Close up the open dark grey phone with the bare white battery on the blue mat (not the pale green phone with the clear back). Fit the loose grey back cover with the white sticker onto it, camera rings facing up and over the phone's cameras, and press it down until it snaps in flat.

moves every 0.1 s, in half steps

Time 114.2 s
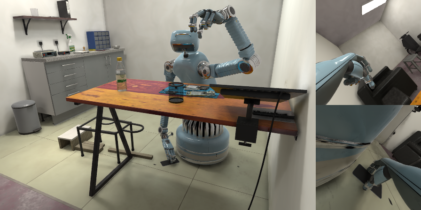C520 R521764643492600502534505406070t515570629i525655627m506657628r486684611l467662597e520646693 L546505497465587464561550562040t516439627i526383627m507382627r491437572l480439562e626548536

Rt499497500i500499500
Rt500497501i500499500m500498500
hold
Rt500499500m500499499
Rm500499499
Rt500499500m500499499
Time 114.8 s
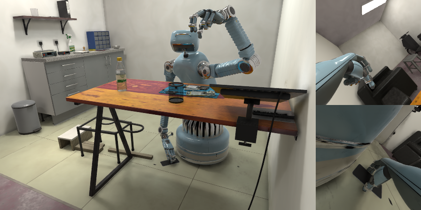C520 R521764643492600502534505406073t515565629i525654627m506654627r486684611l467662597e520646693 L546505497465587464561550562040t516439627i526383627m507382627r491437572l480439562e626548536

Rt499497501m500499500
hold
Rt499497500
R502500498t500497500
R504502494
R504502492500500498500t500499500
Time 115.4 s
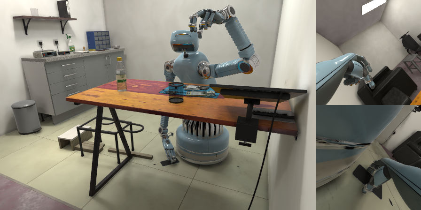C520 R522764643492600502534505406075t514563629i525654627m506654627r486684611l467662597e520646692 L546505497465587464561550562040t516439627i526383627m507382627r491437572l480439562e626548536

R504502492
R506502494500500498500
R504502496
R502502496
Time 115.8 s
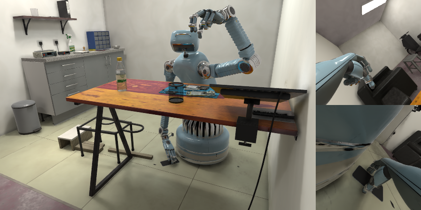C520 R523765641493600502534504406075t514563629i525654627m506654627r486684611l467662597e520647690 L546505497465587464561550562040t516439627i526383627m507382627r491437572l480439562e626548536

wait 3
Rt504501500
Rt501501500
Rt500507499
hold
Rt499507499
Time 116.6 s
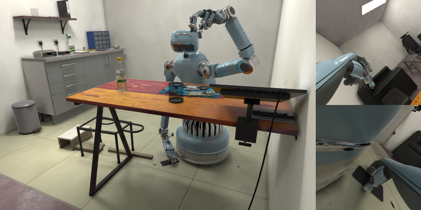C520 R523765641493600502534504406070t515568629i525654627m506654627r486684611l467662597e520647689 L546505497465587464561550562040t516439627i526383627m507382627r491437572l480439562e626548536

Rt500507499
Rt501506499
hold
Rt501503499
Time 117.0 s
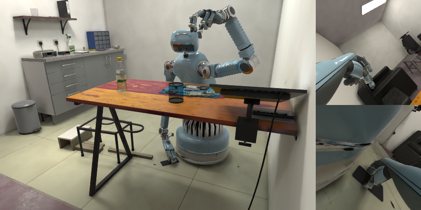C520 R523765641493600502534504406062t516576627i525654627m506654627r486684611l467662597e520647689 L546505497465587464561550562040t516439627i526383627m507382627r491437572l480439562e626548536

Rt500501500
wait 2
R498500498500504500500t500501500
R496500496500506500500
R498502498
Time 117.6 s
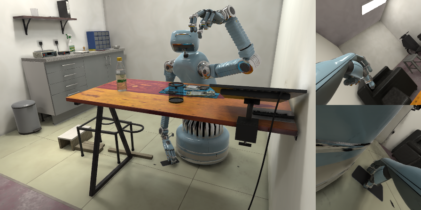C520 R522765641493600502532504405061t516576627i525654627m506654627r486684611l467662597e520647689 L546505497465587464561550562040t516439627i526383627m507382627r491437572l480439562e626548536

R500504500t500501500
R500504500t500499500
R500504500t500499500
R500504500t500501500
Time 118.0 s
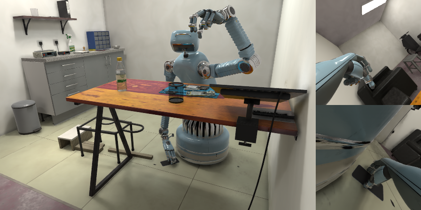C520 R522766641493600502532504405062t516576627i525654627m506654627r486684611l467662597e520647686 L546505497465587464561550562040t516439627i526383627m507382627r491437572l480439562e626548536

hold
R500502500t500501500
R500504500t500499500
R500506500
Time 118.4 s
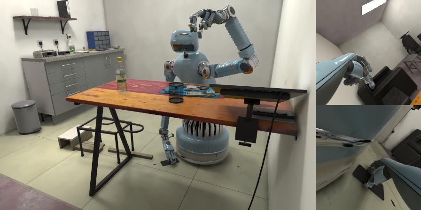C520 R522766640493600502532504405061t516577627i525654627m506654627r486684611l467662597e520648683 L546505497465587464561550562040t516439627i526383627m507382627r491437572l480439562e626548536

Rt500499500i499499500
hold
hold
Rt501506498
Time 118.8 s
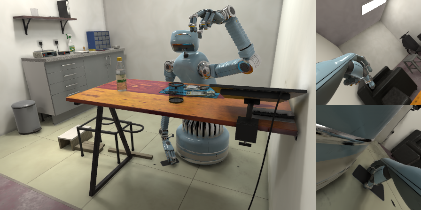C520 R522767640494600501532503405061t516576627i524654627m506654627r486684611l467662597e519648681 L546505497465587464561550562040t516439627i526383627m507382627r491437572l480439562e626548536

Rt501508498m501501501
Rt501508498
Rt501508497
Rt501508497
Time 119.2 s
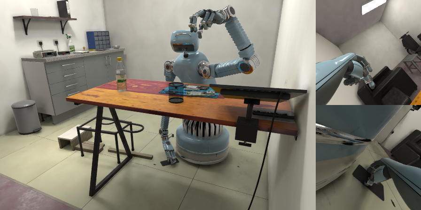C520 R522766640494600501532503405051t517586624i524654627m507654627r486684611l467662597e519648681 L546505497465587464561550562040t516439627i526383627m507382627r491437572l480439562e626548536

R500504502502500500500t501508497
Rt502508496
R502504500t502508496
Rt502507496
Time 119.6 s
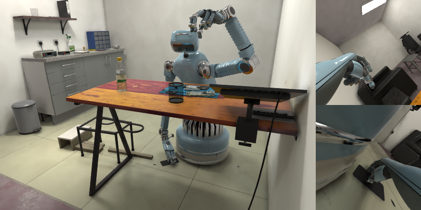C520 R522767640494600501532503405041t519596619i524653627m507654628r486684611l467662597e519648680 L546505497465587464561550562040t516439627i526383627m507382627r491437572l480439562e626548536

Rt501505497m500500501
Rt500501499m501500500
Rt499498501
hold
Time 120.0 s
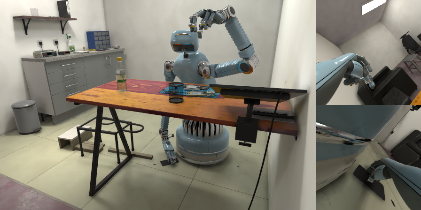C520 R522767640494600501532503405039t519598618i524653627m507654627r486684611l467662597e519648680 L546505497465587464561550562040t516439627i526383627m507382627r491437572l480439562e626548536

Rt499497501m500501500
Rt500497501
Rt500497502
hold
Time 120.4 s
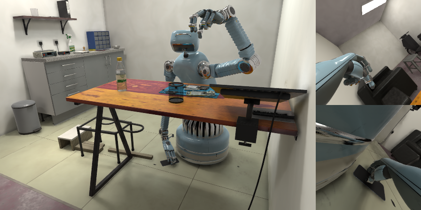C520 R522767640494600501532503405043t519594620i524653627m507654627r486684611l467662597e519648680 L546505497465587464561550562040t516439627i526383627m507382627r491437572l480439562e626548536

Rt500497502
Rt500497501
Rt500497501
Rt500497501
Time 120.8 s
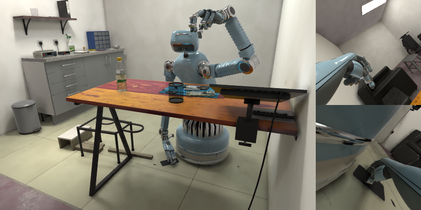C520 R522767640494600501532503405046t519591622i524653627m507654627r486684611l467662597e519648680 L546505497465587464561550562040t516439627i526383627m507382627r491437572l480439562e626548536

Rt500497501
Rt499497501
Rt499497501
Rt499497501
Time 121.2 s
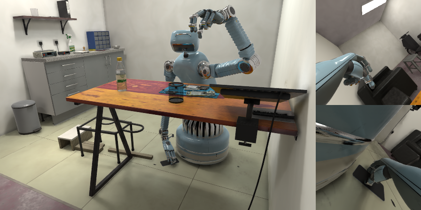C520 R522767640494600501532503405050t518587623i524653627m507654627r486684611l467662597e519648680 L546505497465587464561550562040t516439627i526383627m507382627r491437572l480439562e626548536

Rt500497501
Rt500497501
Rt500497501
Rt499497501
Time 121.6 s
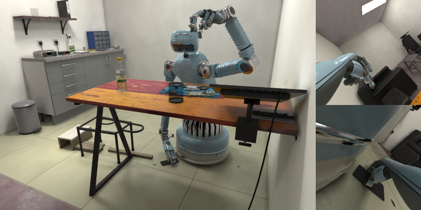C520 R522767640494600501532503405053t518585624i524653627m507654627r486684611l467662597e519648680 L546505497465587464561550562040t516439627i526383627m507382627r491437572l480439562e626548536

R500502500t499497501
R500498500t499497501
R500496502t499497501m501500500
R500494502t500497501
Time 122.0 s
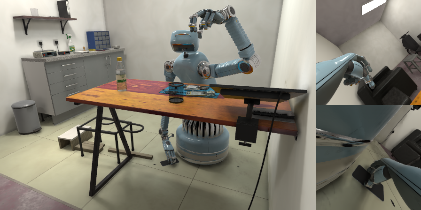C520 R522766640494600502532504405056t517581625i524653627m507654627r486684611l467662597e520647685 L546505497465587464561550562040t516439627i526383627m507382627r491437572l480439562e626548536

R502494500t500497501
R500492500t500497501
Rt499497501m499500500
Rt499497501
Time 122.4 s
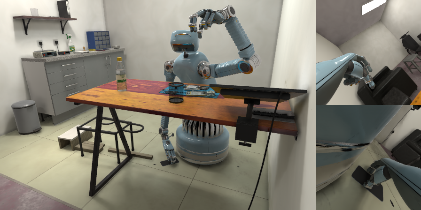C520 R522765641494600502532504405061t516577627i524653627m507654627r486684611l467662597e520647689 L546505497465587464561550562040t516439627i526383627m507382627r491437572l480439562e626548536

Rt499497501
Rt500497501
Rt500497501
R500500500t500497501
R500502502t499497501
Rt499497500
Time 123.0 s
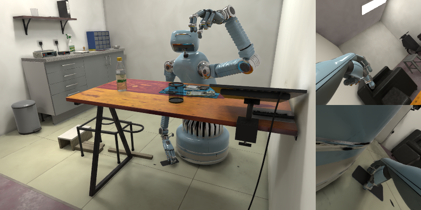C520 R522765641493600502532504405066t516572628i524653627m507654627r486684611l467662597e520647688 L546505497465587464561550562040t516439627i526383627m507382627r491437572l480439562e626548536

Rt499497500
R500502500t500497500
Rt500497500
Rt500497500
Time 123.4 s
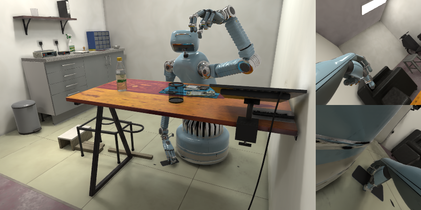C520 R522765641494600502532504405068t515569628i524653627m507654627r486684611l467662597e520647687 L546505497465587464561550562040t516439627i526383627m507382627r491437572l480439562e626548536

Rt499497500
Rt499497500
hold
hold
R500500502
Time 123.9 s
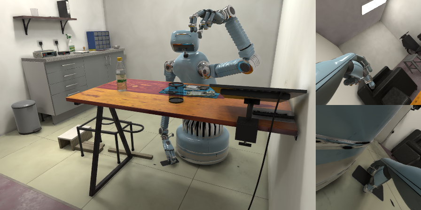C520 R522765641494600502532504405072t514565628i524653627m507654627r486684611l467662597e520647687 L546505497465587464561550562040t516439627i526383627m507382627r491437572l480439562e626548536

Rt500501500
R500502502
R500504500
hold
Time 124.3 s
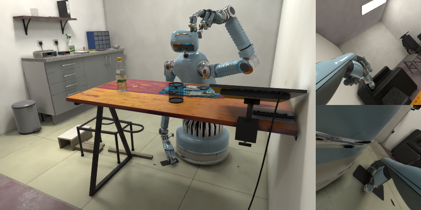C520 R522766641494600502532504405071t514566628i524653627m507654627r486684611l467662597e520647686 L546505497465587464561550562040t516439627i526383627m507382627r491437572l480439562e626548536

R500502498
R500504500
R500504500
R500504500
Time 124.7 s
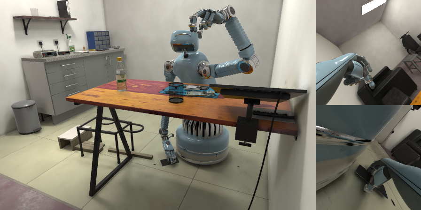C520 R522766641494600502532504405071t514566628i524653627m507654627r486684611l467662597e519648682 L546505497465587464561550562040t516439627i526383627m507382627r491437572l480439562e626548536

hold
R500504502
hold
Rt500498500
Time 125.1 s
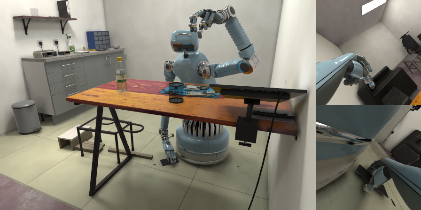C520 R522767641494600501532503405071t514566628i524653627m507654627r486684611l467662597e519648680 L546505497465587464561550562040t516439627i526383627m507382627r491437572l480439562e626548536

Rt501498501
hold
hold
Rt501498500
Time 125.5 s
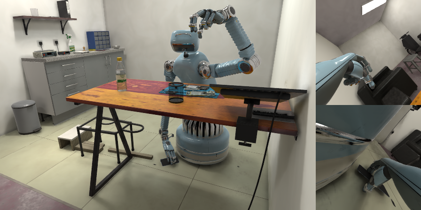C520 R522767641494600501532503405071t515566629i524653627m507653627r486684611l467662597e519648680 L546505497465587464561550562040t516439627i526383627m507382627r491437572l480439562e626548536

hold
hold
Rt500498500
R500504502
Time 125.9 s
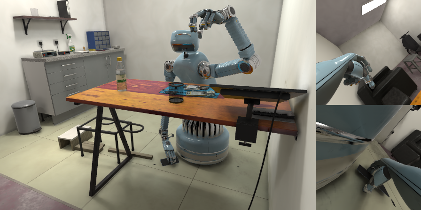C520 R522767641494600501532503405072t515565628i524653627m507653627r486684611l467662597e519648680 L546505497465587464561550562040t516439627i526383627m507382627r491437572l480439562e626548536

Rt502491501
hold
hold
Rt503495501
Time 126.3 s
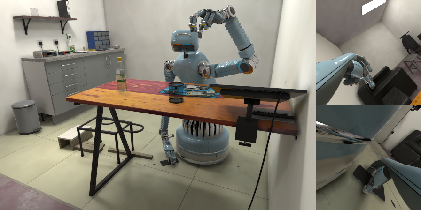C520 R522767640494600501532503405075t516561628i524653627m507653627r486684611l467662597e519648679 L546505497465587464561550562040t516439627i526383627m507382627r491437572l480439562e626548536

Rt501497501
Rt497497500
Rt496497500
hold
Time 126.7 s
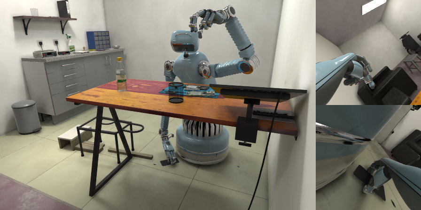C520 R522767640494600501532503405075t515562628i524653627m506653627r486684611l467662597e519648679 L546505497465587464561550562040t516439627i526383627m507382627r491437572l480439562e626548536

Rt496497500
Rt496498500
hold
hold
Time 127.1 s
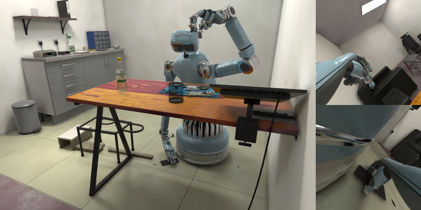C520 R523767640494600501531503405075t514562628i523654627m506654627r486684611l467662597e519648679 L546505497465587464561550562040t516439627i526383627m507382627r491437572l480439562e626548536

hold
R496504506504498502500
R498502506
R498502504504498502500t501498501
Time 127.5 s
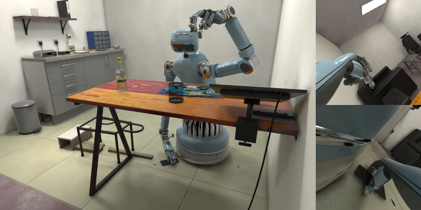C520 R522767641494600502531504405078t511561628i524655627m507655626r486684611l467662597e520648683 L546505497465587464561550562040t516439627i526383627m507382627r491437572l480439562e626548536

R500502504m500498501
R500502504
hold
hold
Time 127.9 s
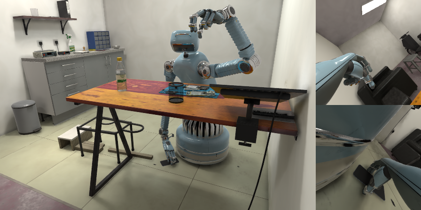C520 R522766640493600502532504405079t513560629i524654627m507655627r486684611l467662597e520648684 L546505497465587464561550562040t516439627i526383627m507382627r491437572l480439562e626548536

hold
hold
R500500504
R500498504
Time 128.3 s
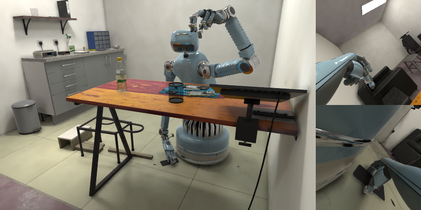C520 R522766641493600503532505405078t513560629i524654627m507655627r486684611l467662597e520647685 L546505497465587464561550562040t516439627i526383627m507382627r491437572l480439562e626548536

R500494502i499499500
R500492500m500500501
R502490500m500501500
R500490500
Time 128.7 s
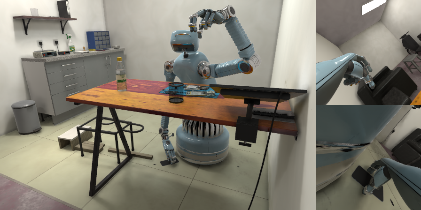C520 R522765641493600504532506405077t513560629i523653627m507654628r486684611l467662597e520647691 L546505497465587464561550562040t516439627i526383627m507382627r491437572l480439562e626548536

hold
hold
hold
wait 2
R502500498
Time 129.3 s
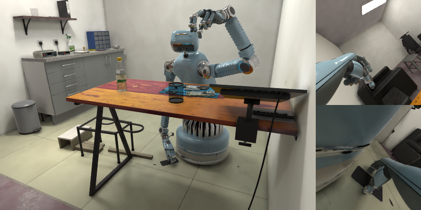C520 R522764641493600504532506405078t513560629i523653627m507654627r486684611l467662597e520646692 L546505497465587464561550562040t516439627i526383627m507382627r491437572l480439562e626548536

hold
hold
hold
Rt502491501i502504499m500504499
Rt503492501
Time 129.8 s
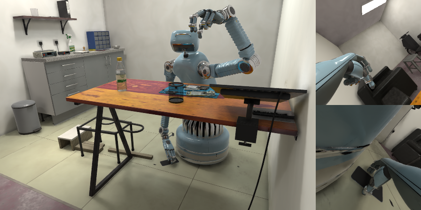C520 R522764641493600503532506405084t514556629i524655626m507656627r486684611l467662597e520646692 L546505497465587464561550562040t516439627i526383627m507382627r491437572l480439562e626548536

Rt504501500m500504499
Rt500501500i501503499m500503500
Rt497507499
Rt497507499m500502500
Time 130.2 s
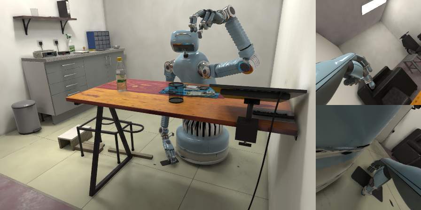C520 R522764641493600503532506405085t514558629i525658625m507660627r486684611l467662597e520646692 L546505497465587464561550562040t516439627i526383627m507382627r491437572l480439562e626548536

Ri500502500m500502500
Rt501507499
Rt501507499
Rt501507499i500501500
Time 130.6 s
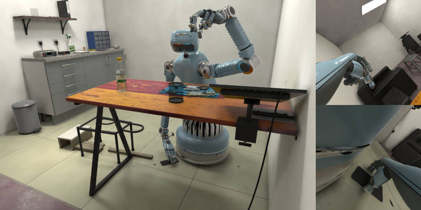C520 R522764641493600503532506405078t514567628i525660625m507662627r486684611l467662597e520646692 L546505497465587464561550562040t516439627i526383627m507382627r491437572l480439562e626548536

Rt501507499
Rt501506499
Rt501506499
Rt501506499
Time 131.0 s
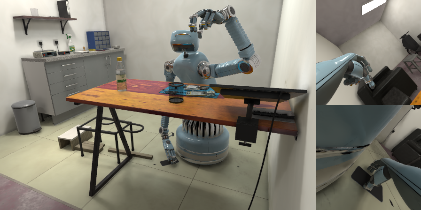C520 R522764641493600503532506405071t516574627i526661625m507662627r486684611l467662597e520646692 L546505497465587464561550562040t516439627i526383627m507382627r491437572l480439562e626548536

R498500502t501505499
R498502504t500502500
R498502506500500502500
R498502506t500498501
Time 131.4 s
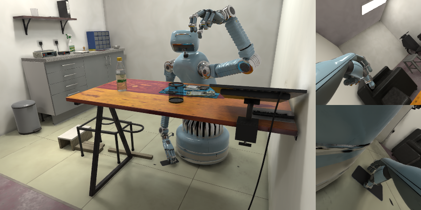C520 R522765642492600503532506405068t516577627i526661625m507662627r486684611l467662597e520646692 L546505497465587464561550562040t516439627i526383627m507382627r491437572l480439562e626548536

R496502506
R496502504498500502500
Rt500499500
hold
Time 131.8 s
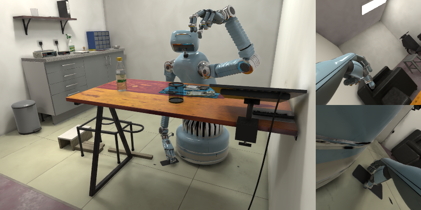C520 R521765642491600502532505405070t516576627i526661625m507662627r486684611l467662597e521647691 L546505497465587464561550562040t516439627i526383627m507382627r491437572l480439562e626548536

hold
hold
hold
R500500502
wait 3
R500500504
R498500504502500500500
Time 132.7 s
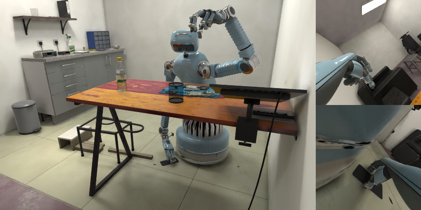C520 R521765643491600503532505405070t516575627i526661625m507662627r486684611l467662597e521647691 L546505497465587464561550562040t516439627i526383627m507382627r491437572l480439562e626548536

R498502504
hold
R500502498
R500504500
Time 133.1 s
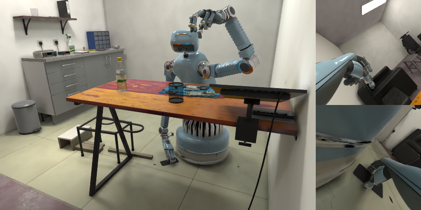C520 R521765643491600503532506405070t516575627i526661625m507662627r486684611l467662597e520647690 L546505497465587464561550562040t516439627i526383627m507382627r491437572l480439562e626548536

hold
R500502500
R500504498
hold
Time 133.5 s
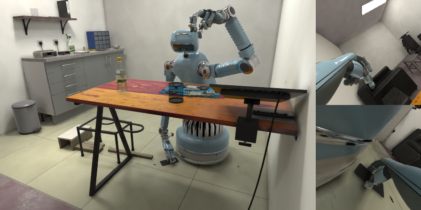C520 R521766643491600503532506405070t516575627i526661625m507662627r486684611l467662597e520647688 L546505497465587464561550562040t516439627i526383627m507382627r491437572l480439562e626548536

R500504500
Rm499501501
Ri499500500m499501501
R500504500i499500499
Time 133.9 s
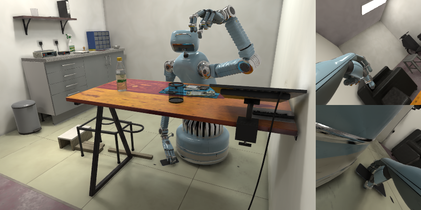C520 R521766643492600503532505405070t516575627i525661625m506662627r486684611l467662597e520647687 L546505497465587464561550562040t516439627i526383627m507382627r491437572l480439562e626548536

hold
hold
Ri501500500
hold
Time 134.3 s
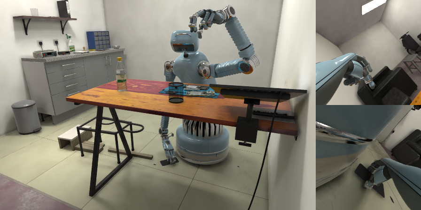C520 R521766643492600502532505405070t516575627i525661624m506662627r486684611l467662597e520647686 L546505497465587464561550562040t516439627i526383627m507382627r491437572l480439562e626548536

Rt500506498
Rt501507498
Rt501507498
Rt501507498
